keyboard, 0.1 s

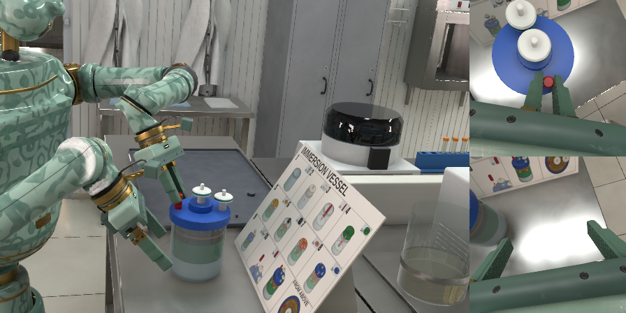R -89 481 909, 63 77 13, 20 0 -98, 110. L -80 469 1115, 48 85 -21, -42 1 -91, 15. Base. Camera 1522, 3 31 95, 100 -9 0

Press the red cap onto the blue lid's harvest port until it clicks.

L> x15
